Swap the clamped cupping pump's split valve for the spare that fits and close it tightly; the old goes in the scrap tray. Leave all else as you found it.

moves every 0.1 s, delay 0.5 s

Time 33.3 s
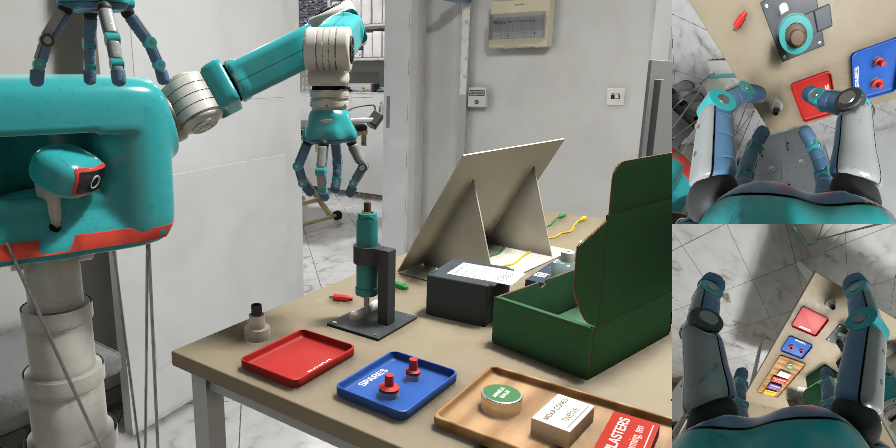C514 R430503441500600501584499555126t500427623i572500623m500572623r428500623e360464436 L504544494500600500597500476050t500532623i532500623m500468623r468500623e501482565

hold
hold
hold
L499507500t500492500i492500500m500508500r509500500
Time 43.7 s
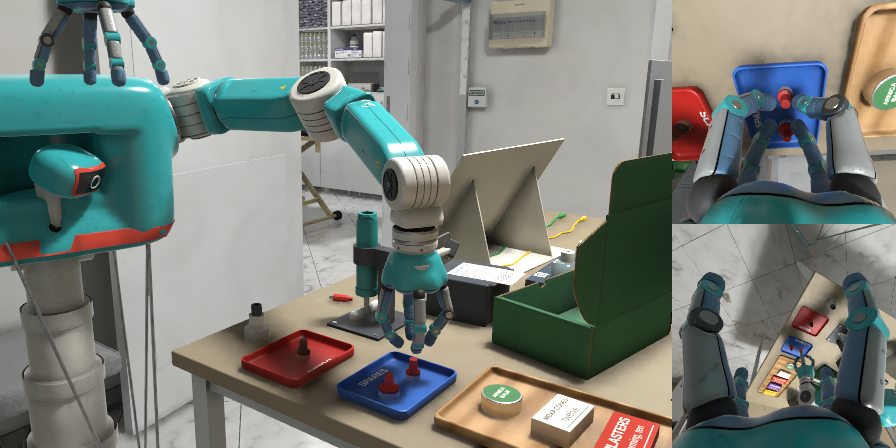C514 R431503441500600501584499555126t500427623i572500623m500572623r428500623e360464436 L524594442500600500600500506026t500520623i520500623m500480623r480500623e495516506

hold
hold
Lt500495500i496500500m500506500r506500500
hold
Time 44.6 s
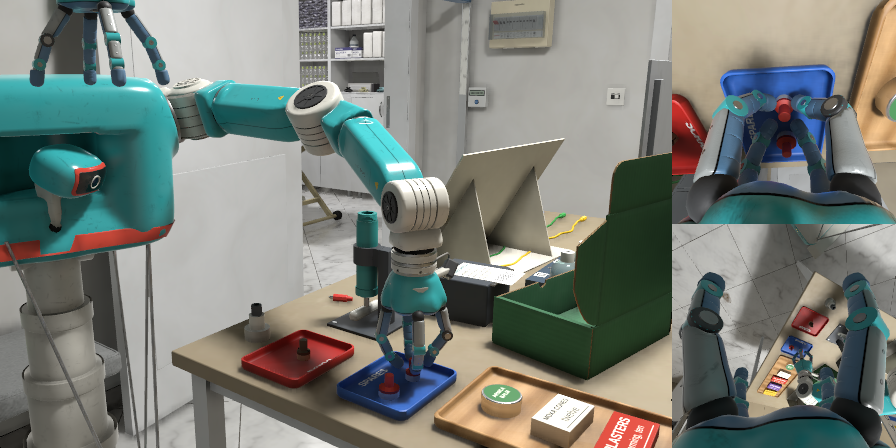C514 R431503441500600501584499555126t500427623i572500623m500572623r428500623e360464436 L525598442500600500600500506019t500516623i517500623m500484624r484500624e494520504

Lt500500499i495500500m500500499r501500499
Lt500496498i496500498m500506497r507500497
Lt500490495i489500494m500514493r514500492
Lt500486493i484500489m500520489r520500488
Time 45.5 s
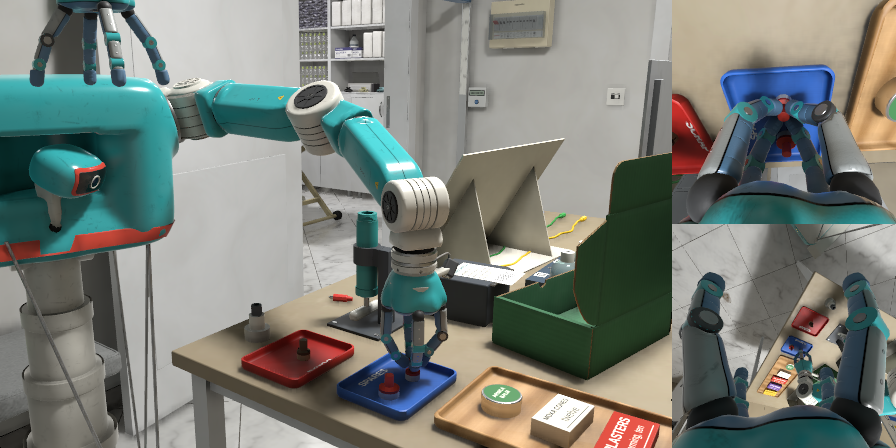C514 R431503441500600501584499555126t500427623i572500623m500572623r428500623e360464436 L525598442500600500600500506007t500510623i511500623m500490623r491500624e494520504

L497473507
L496466516
L494462525
L492462531e512462535
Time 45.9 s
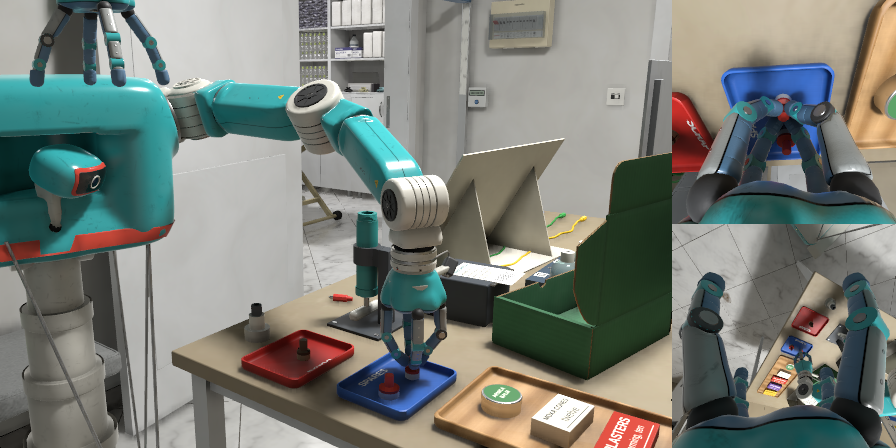C514 R431503441500600501584499555126t500427623i572500623m500572623r428500623e360464436 L525595442500600500600500506007t500510623i511500623m500490624r491500624e495517505

L491462533500500501500t500489494i486500492m500516491r517500490e509465537
L491463534t500488494i485500491m500518490r519500489e506469538
L491463534t500487492i483500489m500519488r520500487
L491463534t500486492i482500489m500520487r521500486
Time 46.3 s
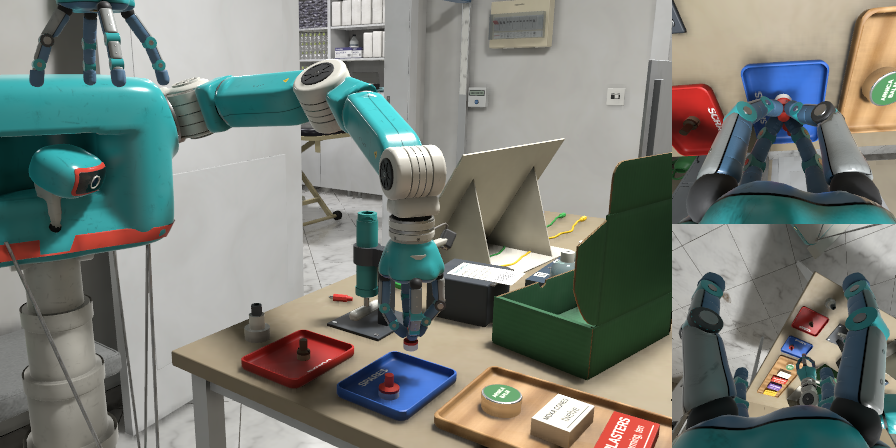C514 R431503441500600501584499555126t500427623i572500623m500572623r428500623e360464436 L523581449501600500600499505007t500510623i511500623m500490623r491500624e500505515

L491463534
L491463534500499501500
L491465535
L490469538
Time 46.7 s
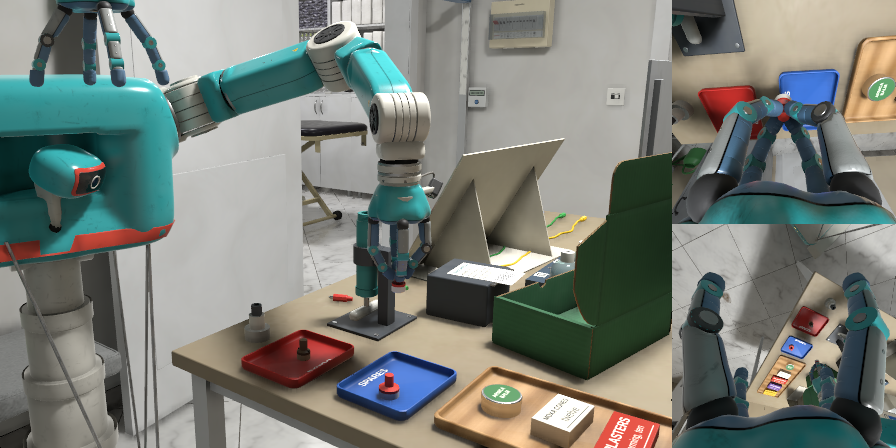C514 R431503441500600501584499555126t500427623i572500623m500572623r428500623e360464436 L520565463501600499600499505006t500510623i511500623m500490623r491500624e503490532

L490477539
L491487537
L493497530501501501500t500488494i485500491m499517490r518500489
L495505520t500490495i488500493m499515492r515500491
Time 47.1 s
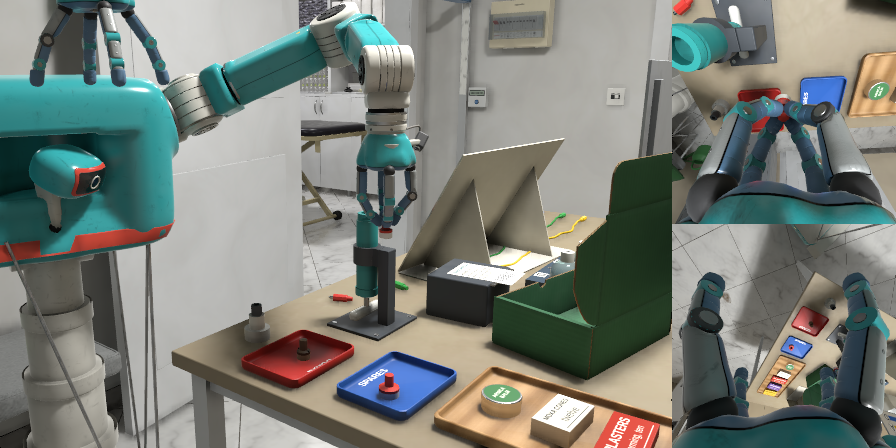C514 R431503441500600501584499555126t500427623i572500623m500572623r428500623e360464436 L517551476500600499600500506006t500510623i511500623m500490623r491500624e503483550

L497508511
L498509504i487500493
L499506501
hold
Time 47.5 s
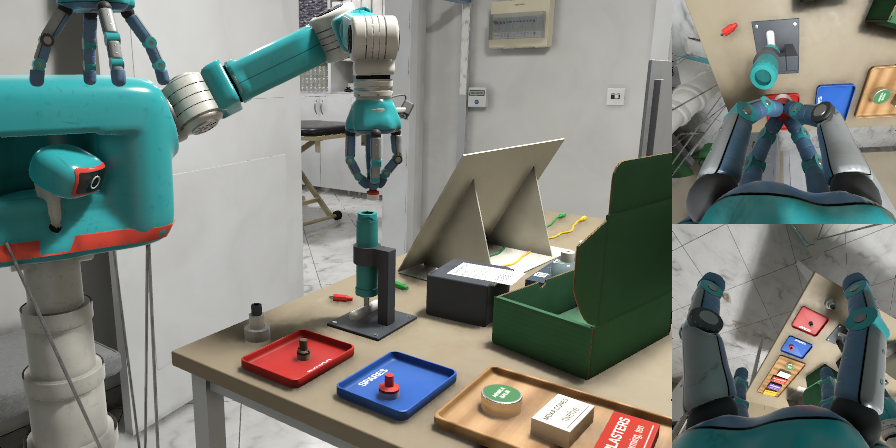C514 R431503441500600501584499555126t500427623i572500623m500572623r428500623e360464436 L513543494500600499600500506006t500510623i511500623m500490623r491500624e502484566

hold
hold
L500500501
L500502501
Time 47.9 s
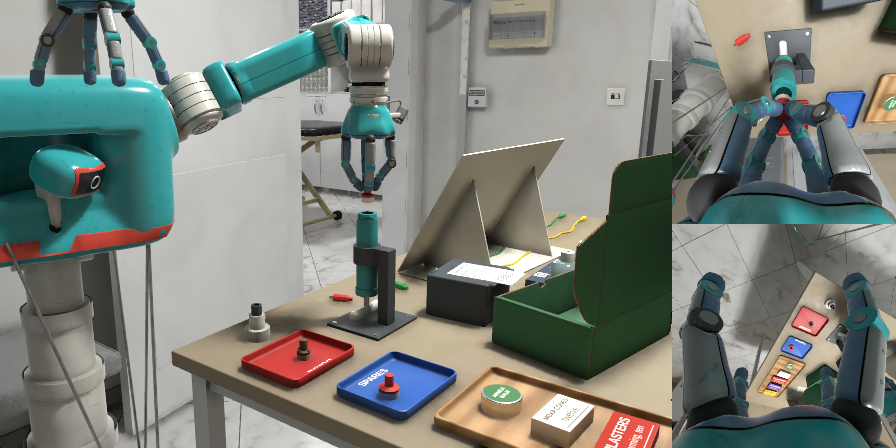C514 R431503441500600501584499555126t500427623i572500623m500572623r428500623e360464436 L512547497500600500600500505007t500510623i511500623m500490623r491500624e502485569

L500503500
L500504500
L500504500
L499503501
L499503501
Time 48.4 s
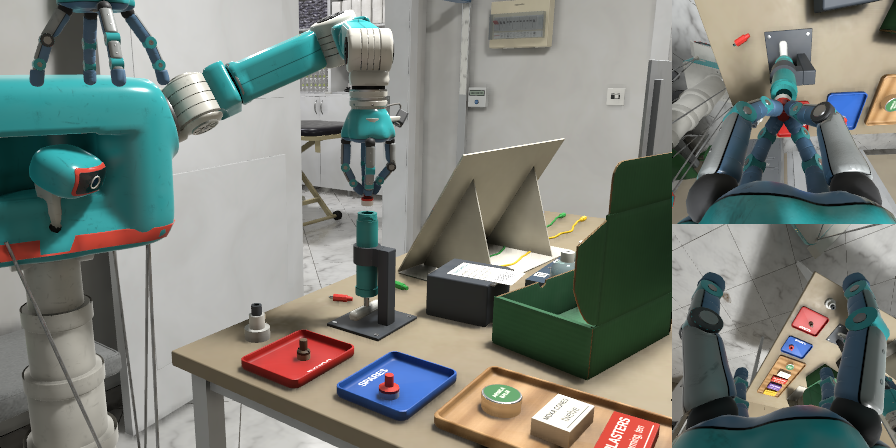C514 R431503441500600501584499555126t500427623i572500623m500572623r428500623e360464436 L512548497500600500600500505007t500510623i511500623m500490623r491500624e502485569

L500504501
L500504501
L499503501
L499503501e499497499
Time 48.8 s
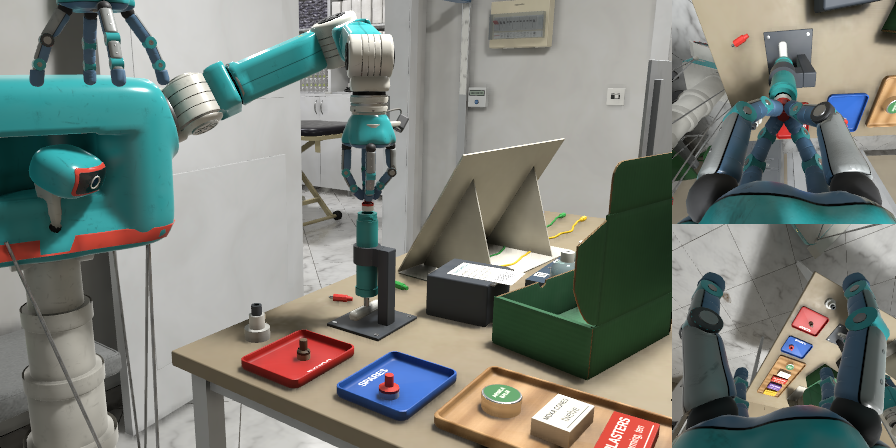C514 R431503441500600501584499555126t500427623i572500623m500572623r428500623e360464436 L513550496500600500600500505007t500510623i511500623m500490623r491500624e502486568

L500504501
L500503500
L500504500
L500504501t500488493i485500491m499517490r517500490
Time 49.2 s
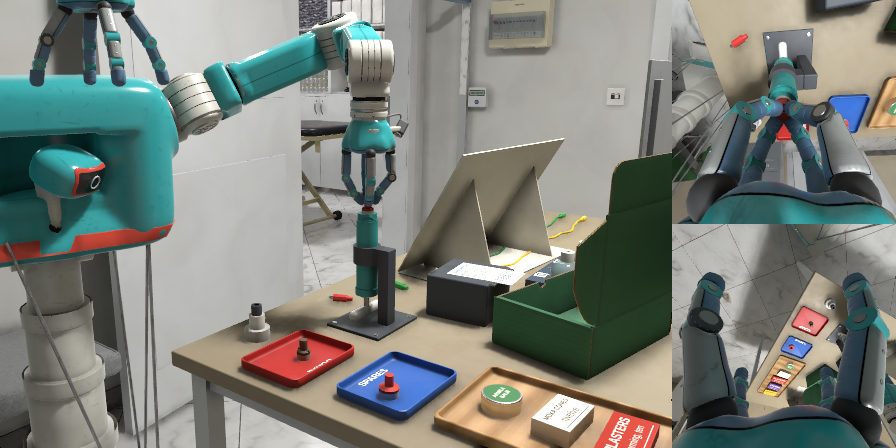C514 R431503441500600501584499555126t500427623i572500623m500572623r428500623e360464436 L513552497500600500600500505007t500510623i511500623m500490624r491500624e502486568

L500499501t500487492i482500489m499520488r519500488
hold
L500499500
Lm499519488
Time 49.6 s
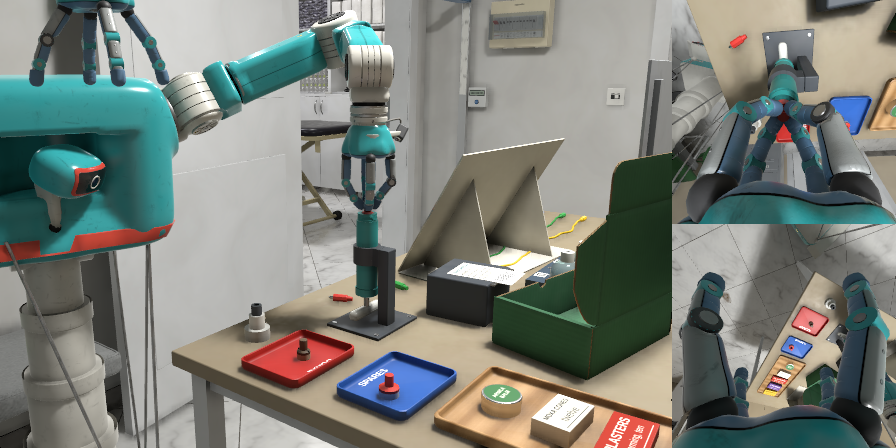C514 R430502441500600501584499555126t500427623i572500623m500572623r428500623e360464436 L513553497500600500600500505006t500510623i511500623m500490623r491500623e502486568

hold
hold
L499499501500502500500t500492495i489500494m500512493r512500493
L499499501500504500500t500499499i498500499m500502499r502500499
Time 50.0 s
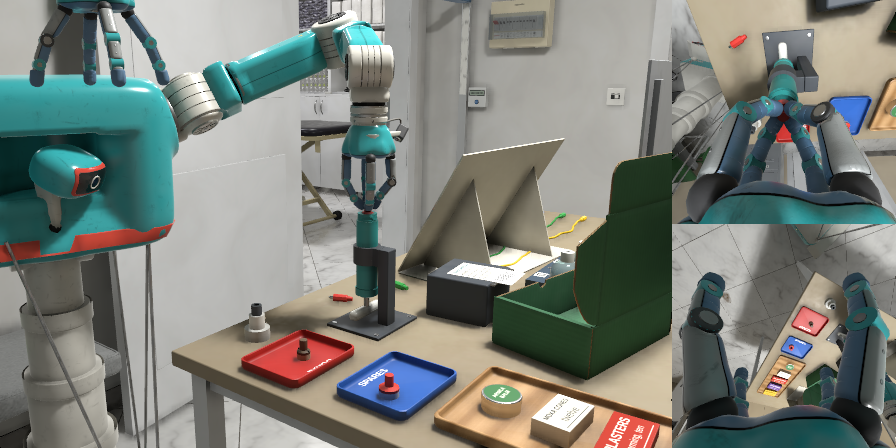C514 R431503441500600501584499555126t500427623i572500623m500572623r428500623e360464436 L513553497500600500600500505006t500510623i511500623m500490623r491500623e502486568

L500499501500504500500t500501500i501500500m500499500r499500500
L500498501500504500500t500502500i502500500m500498500r498500500
L499494500t500503500i503500500m500497500r497500500
L499489500500501499500t500506500i506500500m500493500r493500500
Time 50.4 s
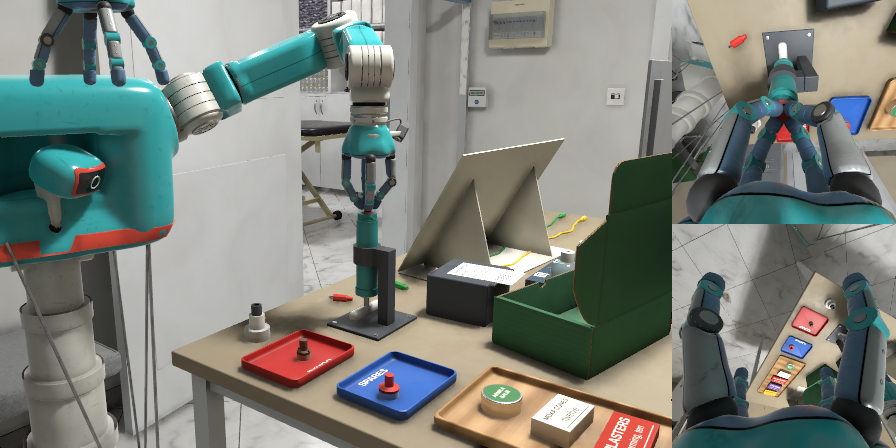C514 R431503441500600501584499555126t500427623i572500623m500572623r428500623e360464436 L513553497500600500600500505006t500510623i511500623m500490623r491500623e502486568

L497483499t500514500i514500500m500486499r485500499
L492480498t500520500i522500501m500479500r478500500
L478483493i517500501r482500500
L464491487i510500500
